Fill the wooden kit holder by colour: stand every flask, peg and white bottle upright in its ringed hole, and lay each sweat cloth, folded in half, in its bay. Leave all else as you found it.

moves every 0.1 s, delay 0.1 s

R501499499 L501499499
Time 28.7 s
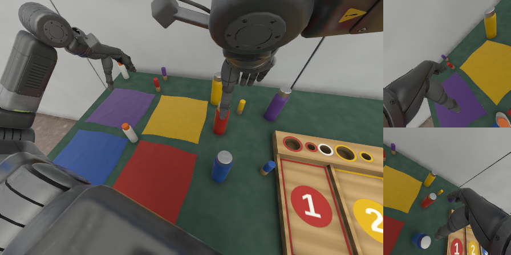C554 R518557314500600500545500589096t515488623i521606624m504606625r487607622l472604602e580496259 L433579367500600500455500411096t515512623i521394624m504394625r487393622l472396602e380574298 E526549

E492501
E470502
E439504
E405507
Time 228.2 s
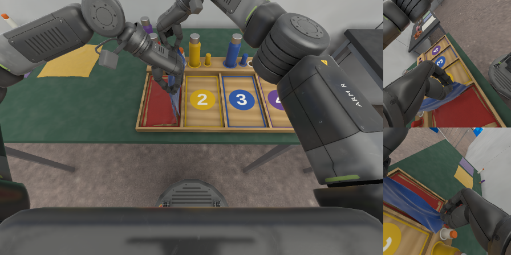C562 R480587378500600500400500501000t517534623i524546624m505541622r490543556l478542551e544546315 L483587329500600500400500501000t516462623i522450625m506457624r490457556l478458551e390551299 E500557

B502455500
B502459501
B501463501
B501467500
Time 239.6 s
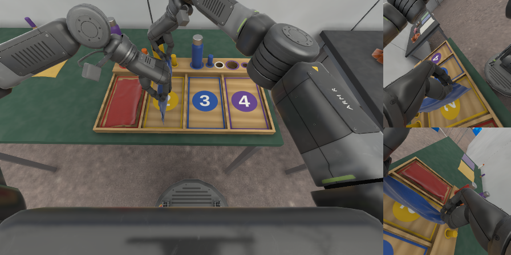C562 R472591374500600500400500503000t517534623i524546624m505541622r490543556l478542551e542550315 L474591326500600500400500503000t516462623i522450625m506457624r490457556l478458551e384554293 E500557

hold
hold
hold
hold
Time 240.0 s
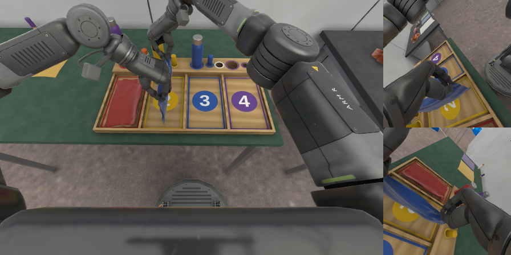C562 R472591375500600500400500503000t517534623i524546624m505541622r490543556l478542551e542550315 L474591326500600500400500503000t516462623i522450625m506457624r490457556l478458551e384554293 E500557

L502499499
L503499499
hold
hold
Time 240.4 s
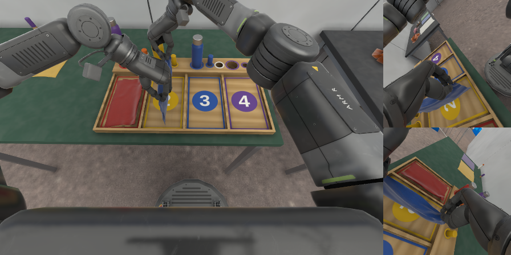C562 R472591374500600500400500503000t517534623i524546624m505541622r490543556l478542551e542550315 L475591326500600500400500503000t516462623i522450625m506457624r490457556l478458551e384554293 E500557

hold
R502500499 L502500499
R504502499e501498500 L503502499e499498501
R506505498 L506505499
R508507498 L508507499501500500500
R510510499 L510510499
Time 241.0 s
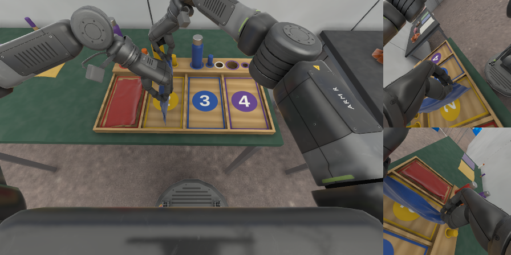C562 R473593374500600500400500503000t517534623i524546624m505541622r490543556l478542551e544550315 L476592326500600500400500503000t516462623i522450625m506457624r490457556l478458551e385554294 E500557

R511511499 L511511499
R512511498 L511511499
R512510498 L512511498
R514510499 L513510499
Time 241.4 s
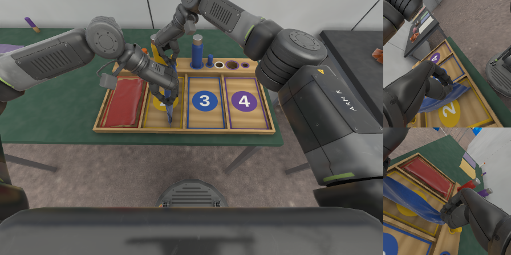C562 R477597374500600500400500503000t517534623i524546624m505541622r490543556l478542551e549553315 L480597326500600500400500503000t516462623i522450625m506457624r490457556l478458551e387556296 E500557

R514509499 L514509498
R515508499 L514508499
R515507498 L515507498
R516506498 L515506499
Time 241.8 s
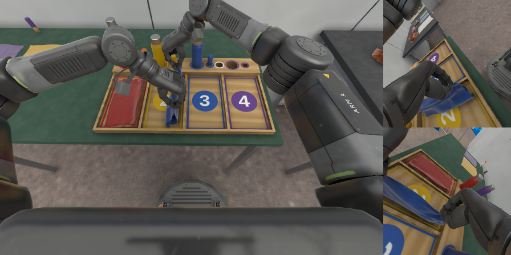C562 R483602374500600500400500503000t517534623i524546624m505541622r490543556l478542551e556557315 L486602326500600500400500503000t516462623i522450625m506457624r490457556l478458551e391559299 E500557

R516506498 L516506498
R515506499 L516506499
R515506499 L516506499e511501508
R515506498 L515506499
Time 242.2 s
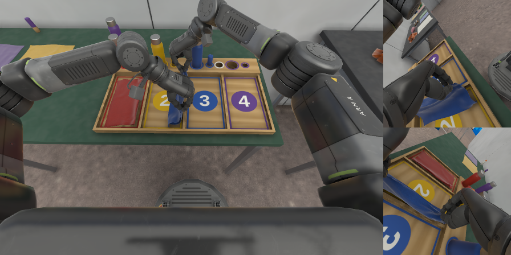C562 R489605374500600500400500503000t517534623i524546624m505541622r490543556l478542551e560558315 L491605325500600500400500503000t516462623i522450625m506457624r490457556l478458551e395560302 E500557

R516506499e512501499 L515506498
R516505499 L516506498
R516505499 L516506499
R515506498 L515506499
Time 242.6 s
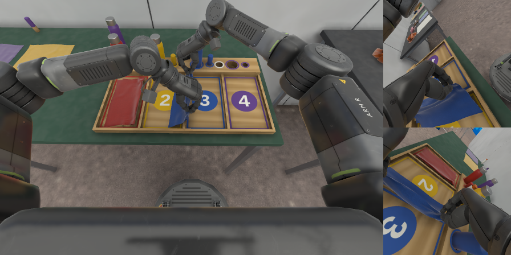C562 R495608374500600500400500503000t517534623i524546624m505541622r490543556l478542551e565559314 L497608325500600500400500503000t516462623i522450625m506457624r490457556l478458551e400561305 E500557

R515506498 L515506498
R516505499 L515505498
R516505499 L515505499
R515505498 L515505499
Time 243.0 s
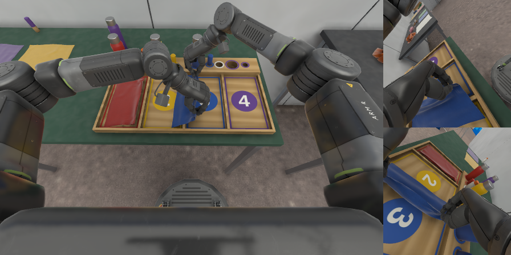C562 R502611373499600500400499503000t517534623i524546624m505541622r490543556l478542551e571561313 L504611325500600500400500503000t516462623i522450625m506457624r490457556l478458551e407563308 E500557

R515505498 L516505499
R516504499 L516504499
R516505499 L516505499e514501505
R515505498 L515505498e513500505
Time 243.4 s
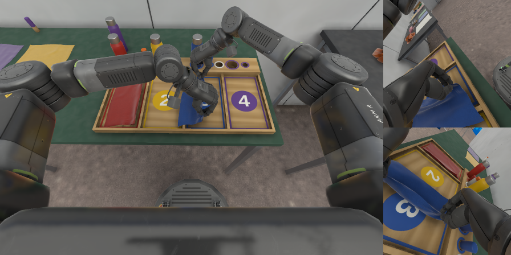C562 R509613373499600500400499503000t517534623i524546624m505541622r490543556l478542551e576563311 L511613325500600500400500503000t516462623i522450625m506457624r490457556l478458551e412564310 E500557

R515505498 L515505498
R515505499 L515506499
R515505499 L514506499
R514507499 L514507499
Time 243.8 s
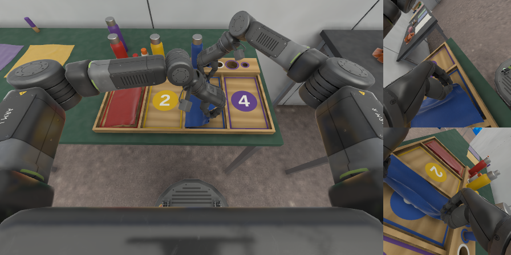C562 R514616373499600500400499503000t517534623i524546624m505541622r490543556l478542551e579564310 L517616325500600500400500503000t516462623i522450625m506457624r490457556l478458551e417565312 E500557

R513508499 L513507498
R512507499 L512507499
R511506499e504500498 L510506499
R507504499 L508504499
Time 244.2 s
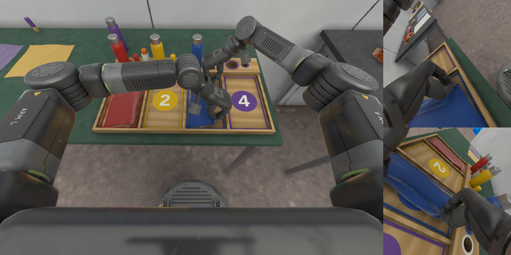C562 R520619373499600500400499503000t517534623i524546624m505541622r490543556l478542551e582566308 L522619324499600500400499503000t516462623i522450625m506457624r490457556l478458551e422567313 E500557

R504501499 L504501499
R501500498 L501500498
R500499499
hold
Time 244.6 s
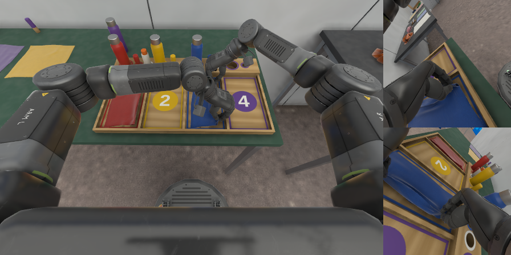C562 R522621373499600500400499503000t517534623i524546624m505541622r490543556l478542551e583566308 L525621324500600500400500503000t516462623i522450625m506457624r490457556l478458551e424568313 E500557

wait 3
L499499499
R498498499 L498499499
hold
hold
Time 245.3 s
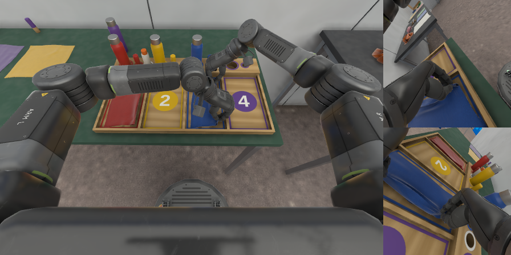C562 R522621373499600500400499503000t517534623i524546624m505541622r490543556l478542551e583566308 L524621324500600500400500503000t516462623i522450625m506457624r490457556l478458551e424568313 E500557

hold
R500498499 L499498499
R500496499 L499496499
R499492499 L500493500
R499489499 L500490500
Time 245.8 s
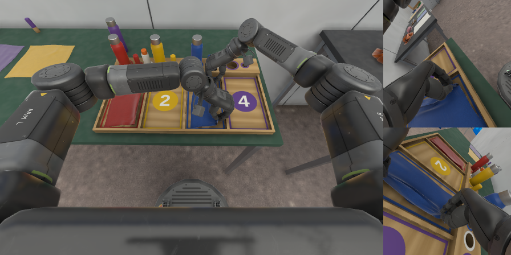C562 R522620373499600500400499503000t517534623i524546624m505541622r490543556l478542551e583566308 L524620324500600500400500503000t516462623i522450625m506457624r490457556l478458551e424568313 E500557

R499488500 L500488499
R499486500 L499487499
R498485499 L499486500
R499486499 L499486500
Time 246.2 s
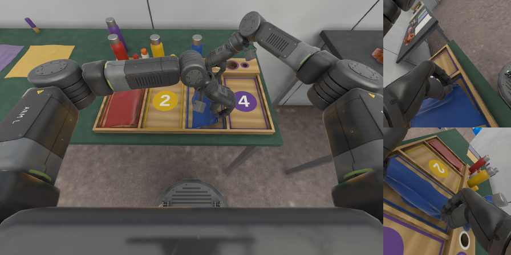C562 R522614373499600500400499503000t517534623i524546624m505541622r490543556l478542551e583564308 L524615325500600501400500503000t516462623i522450625m506457624r490457556l478458551e424565314 E500557

R499488500 L500487499
R499488500 L500489499
R499491499 L499492499
R499494499 L499495499
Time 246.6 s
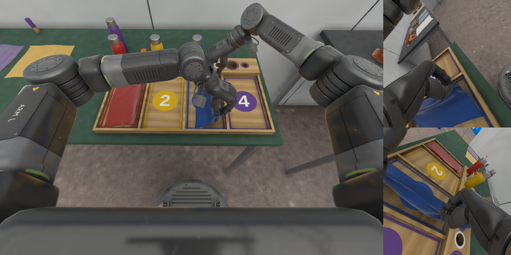C562 R522610373499600500400499503000t517534623i524546624m505541622r490543556l478542551e583562309 L524611325500600501400500503000t516462623i522450625m506457624r490457556l478458551e424563314 E500557

hold
R499498499
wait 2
R501497499 L500497499
R502495499 L501494499
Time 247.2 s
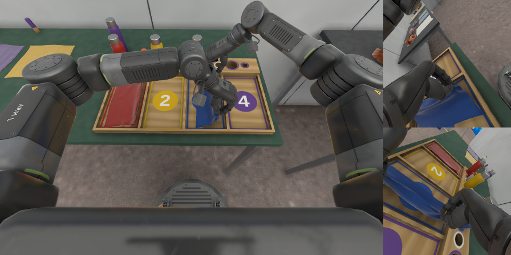C562 R522610373500600500400500503000t517534623i524546624m505541622r490543556l478542551e583561309 L524610325500600500400500503000t516462623i522450625m506457624r490457556l478458551e424563314 E500557

R503491499 L503490499
R504487499 L505487499e504491503
R506484499 L506484499e506489503
R508483499 L506482499e507489503
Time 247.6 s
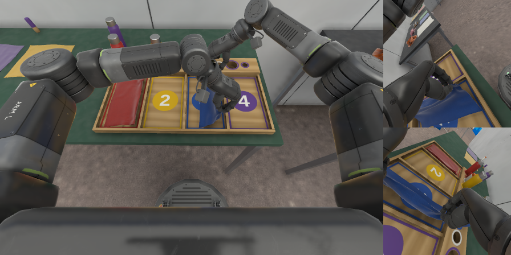C562 R523606373499600500400499503000t517534623i524546624m505541622r490543556l478542551e584560308 L526606325500600501400500503000t516462623i522450625m506457624r490457556l478458551e425560315 E500557

R508482498 L506480499
R508483498e504489500 L507481499
R510483499 L508481499
R512485499 L509483499
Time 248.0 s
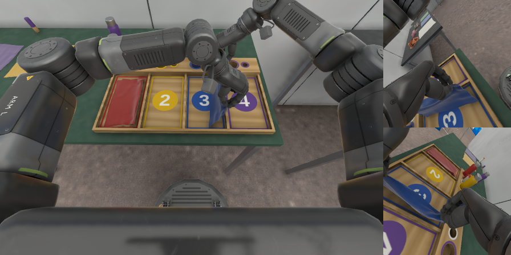C562 R527599373499600500400499503000t517534623i524546624m505541622r490543556l478542551e587556308 L529598325500600500400500503000t516462623i522450625m506457624r490457556l478458551e428556316 E500557

R514488499 L512486498
R515490499 L514487498
R517493498 L516490498
R517496498 L517493499
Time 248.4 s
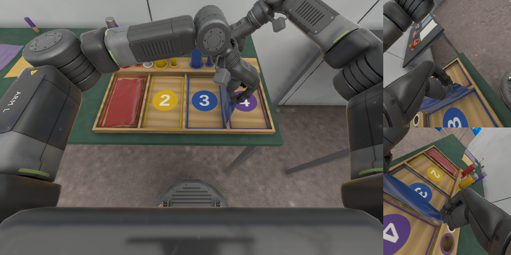C562 R533594373499600500400499503000t517534623i524546624m505541622r490543556l478542551e590554306 L535593324500600500400500503000t516462623i522450625m506457624r490457556l478458551e433553317 E500557

R517498499 L518496499
R518498499 L518497498
R517500499 L518499498
R515504498 L517501499
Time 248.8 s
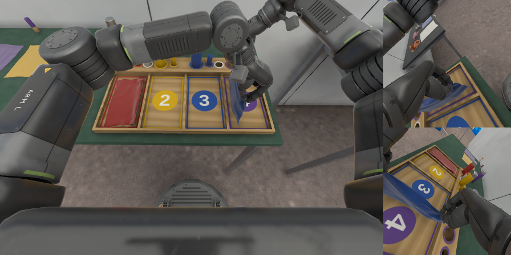C562 R541594373499600500400499503000t517534623i524546624m505541622r490543556l478542551e593554305 L542591324499600500400499503000t516462623i522450625m506457624r490457556l478458551e441552317 E500557

R510508499 L512506499
R505510499 L506509499e505503499
R500509499500500499500 L501509499
R499505499 L500505499
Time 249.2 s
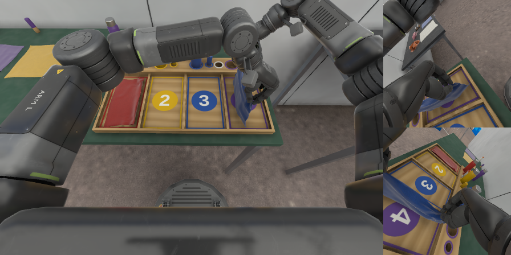C562 R545598373499600500400499503000t517534623i524546624m505541622r490543556l478542551e595556303 L547595324499600500400499503000t516462623i522450625m506457624r490457556l478458551e446553317 E500557

L499502498
hold
hold
hold
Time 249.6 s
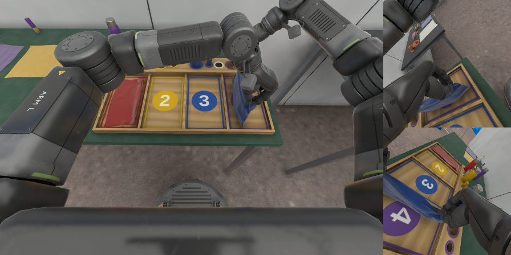C562 R545599373500600500400500503000t517534623i524546624m505541622r490543556l478542551e595556303 L547596324500600501400500503000t516462623i522450625m506457624r490457556l478458551e446553317 E500557

hold
L499499499
hold
hold
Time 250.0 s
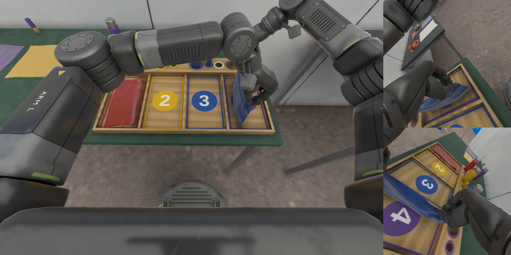C562 R545599373500600500400500503000t517534623i524546624m505541622r490543556l478542551e595556303 L547596324500600501400500503000t516462623i522450625m506457624r490457556l478458551e446553317 E500557

hold
hold
hold
hold
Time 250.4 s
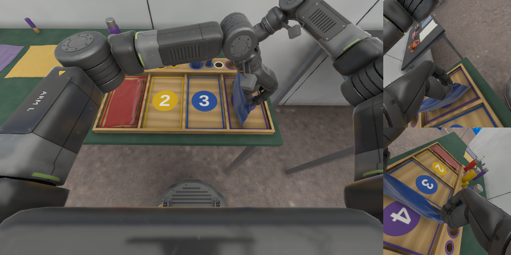C562 R545599373500600500400500503000t517534623i524546624m505541622r490543556l478542551e595556303 L547596324500600500400500503000t516462623i522450625m506457624r490457556l478458551e446553317 E500557

hold
R497499499 L497499499
R495499499 L495499499
R492500499 L492499499
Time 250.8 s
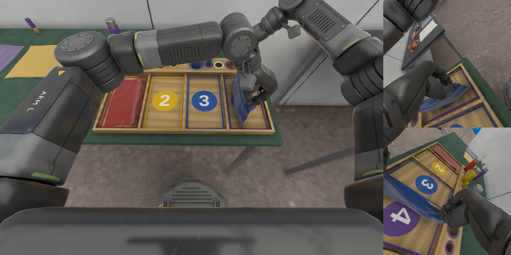C562 R545599373500600500400500503000t517534623i524546624m505541622r490543556l478542551e595556303 L547596324500600501400500503000t516462623i522450625m506457624r490457556l478458551e446553317 E500557

R490500499 L489499500
R488499499 L486500500
R486499499 L484500499
R485500499e494498504 L484500500
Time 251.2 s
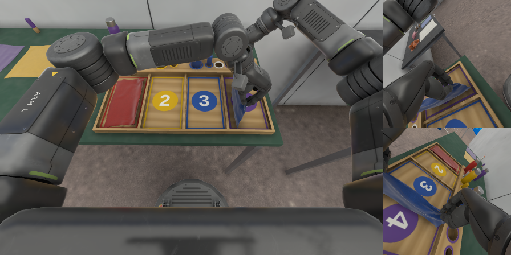C562 R541599373500600500400500503000t517534623i524546624m505541622r490543556l478542551e593557304 L542596324500600501400500503000t516462623i522450625m506457624r490457556l478458551e442554317 E500557

R484500500 L484500500499500500500
R485500500 L484500500
R486500500 L484501499
R486501499 L485502499
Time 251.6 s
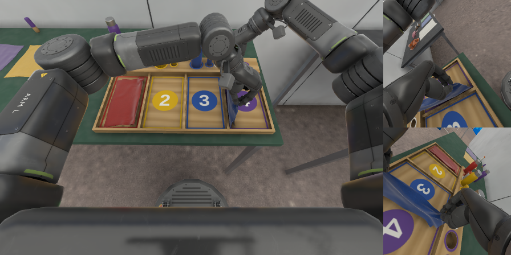C562 R535600373500600500400500503000t517534623i524546624m505541622r490543556l478542551e591556306 L536597325500600500400500503000t516462623i522450625m506457624r490457556l478458551e436555317 E500557

R485502499 L485503500e486500498
R486504499 L485504500
R486504499 L485505500
R486505499 L485507499
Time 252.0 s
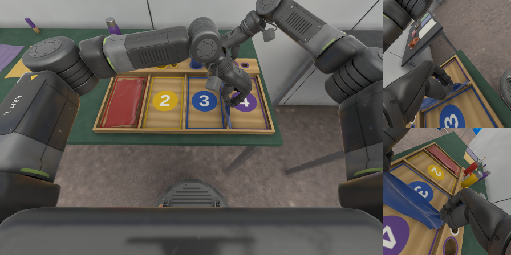C562 R528602373500600500400500503000t517534623i524546624m505541622r490543556l478542551e587557308 L529599325500600500400500503000t516462623i522450625m506457624r490457556l478458551e429556316 E500557

R487505500 L486507499
R488506499 L487507499
R488506499 L487508499
R488507499 L487508499
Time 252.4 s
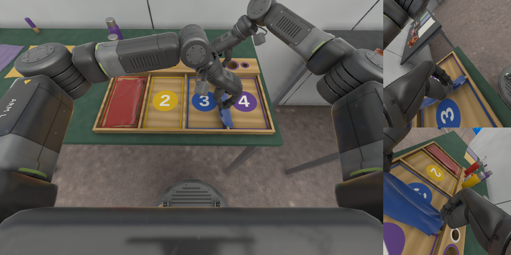C562 R524605373500600500400500503000t517534623i524546624m505541622r490543556l478542551e585559308 L525602325500600500400500503000t516462623i522450625m506457624r490457556l478458551e425558315 E500557

R488507499 L487508499
R488507499 L488508499
R488507499 L488509499
R488507499 L488509500
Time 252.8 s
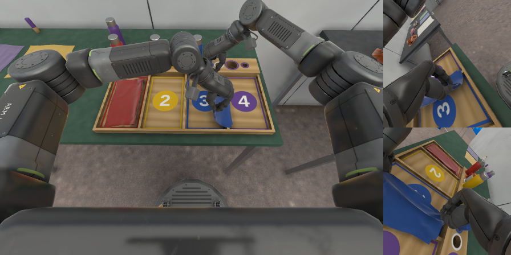C562 R519608374500600500400500503000t517534623i524546624m505541622r490543556l478542551e582560309 L520606325500600500400500503000t516462623i522450625m506457624r490457556l478458551e420560314 E500557

R488507499 L488508500
R489507499 L488508499
R488507499e492501503 L487509499
R488507499 L488509499e489503496
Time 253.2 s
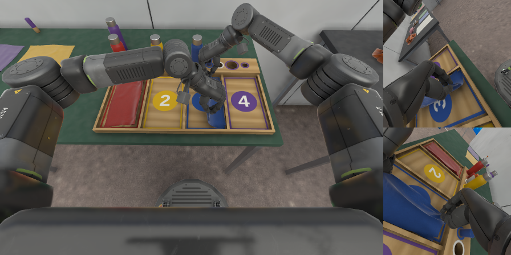C562 R514612374500600500400500503000t517534623i524546624m505541622r490543556l478542551e579562310 L515610326500600500400500503000t516462623i522450625m506457624r490457556l478458551e416563312 E500557

R489507499 L488509500e489502496
R489507499 L489508500
R488508499 L488509499
R488507500 L488508499
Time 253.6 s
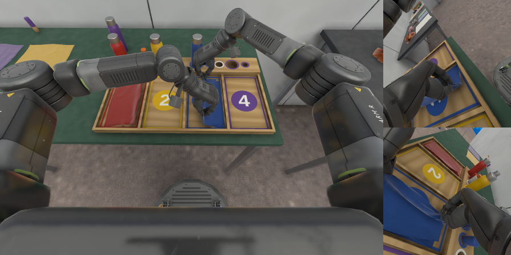C562 R509615374500600500400500503000t517534623i524546624m505541622r490543556l478542551e575563311 L510614326500600500400500503000t516462623i522450625m506457624r490457556l478458551e411564310 E500557

R489507499 L487508499
R488506499 L487508499
R488506499 L487507499
R489505499 L489506499
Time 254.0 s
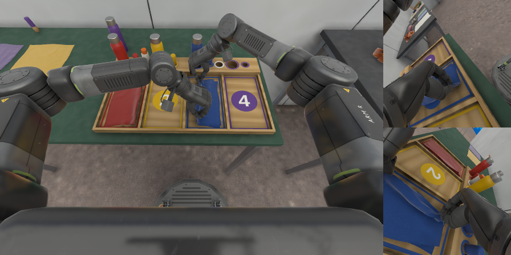C562 R505618374500600500400500503000t517534623i524546624m505541622r490543556l478542551e571564312 L504618326500600500400500503000t516462623i522450625m506457624r490457556l478458551e407566307 E500557

R492505499 L490505499
R494503499 L493504499
R496502499 L496502500
hold
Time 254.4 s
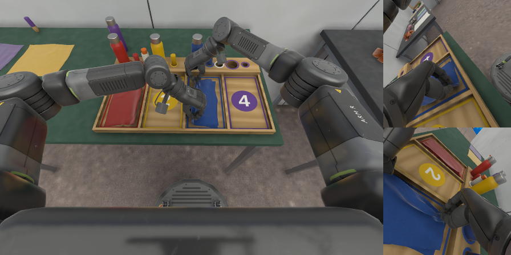C562 R501620374500600500400500503000t517534623i524546624m505541622r490543556l478542551e568566312 L501620326500600500400500503000t516462623i522450625m506457624r490457556l478458551e403567305 E500557

hold
L500499499
hold
hold
hold
L501499499
R501498499
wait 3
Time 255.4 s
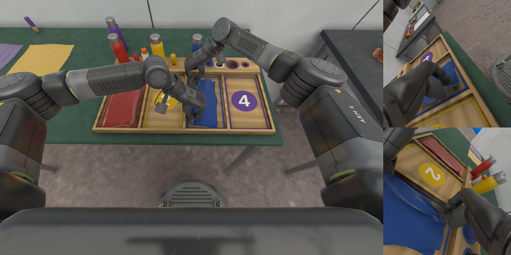C562 R501620374500600500400500503000t517534623i524546624m505541622r490543556l478542551e568566312 L501620326500600500400500503000t516462623i522450625m506457624r490457556l478458551e403568305 E500557

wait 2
R500499499t501524490i496490495m499494495r500500501 L500498499t502477490i498512495m498508494r500500501l500500501
R499498499t500514496i499501499m501506500r500500503l501498502 L499498499t501489496i500502498m500497498r500501502l501502502
R498498499t498500500i501513501m501519502r500496506l500499504 L498498499t499503501i501490500m500484501r500501505l501503507
R498497499t498495501i501515501m501522503r500496507l500498505 L498498499t498509502i501486501m500481502r500502506l501502507
Rt497491502i500516500m500520503r500498506l500499504 L498498499t497513502i501488500m500481502r500501504l500501506
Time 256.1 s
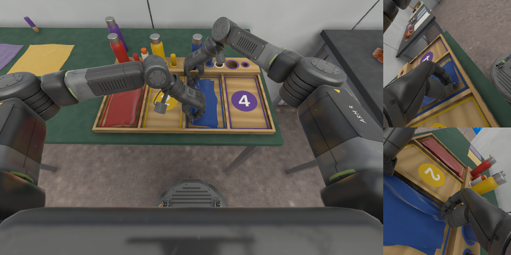C562 R501620374500600500400500503001t517537623i524553625m506552623r490541560l478540554e567566313 L500620326500600500400500503000t517461622i523444625m506448624r490458559l479461555e403567305 E500557

R499497499t499493501i499509500m500509501r500500504l500500502 L499497499t499508501i501493500m500490501
R498498499t500498500m500502500l501500502 L499497499i500499500m500497500r500500502
R498497499r500500502 L498497499m500501500
R497497499l501499502 L497497499r500500502
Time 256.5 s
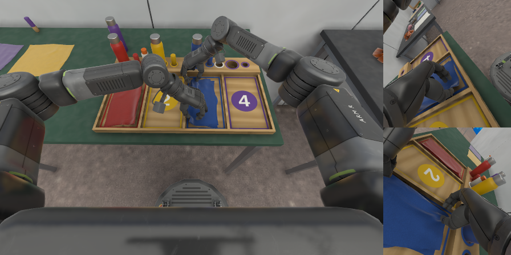C562 R500620374500600500400500503021t515529624i523565625m507566625r490540565l479539557e567566313 L499619326500600500400500503022t515471624i524435625m506434625r490459563l478461559e402567305 E500557

R495496499m500499500l500500502 L495496499r500500502
R493495499 L494495499t500499500
R492494499l500500501 L492494499r500501501
R492492499 L492493499501500500500r500501501
